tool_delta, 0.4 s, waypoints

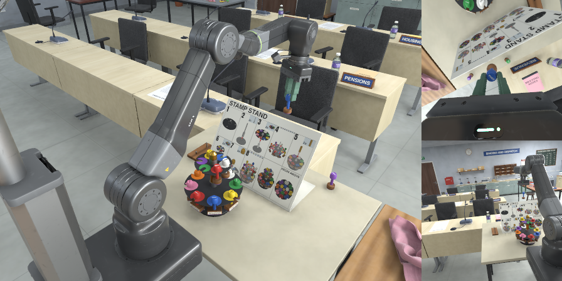R 278 499 1040, -8 100 -4, -40 0 91, 24. Base. Camera 850, -1 55 83, 100 2 0

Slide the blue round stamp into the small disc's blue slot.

R665510481502501476476 B500500500
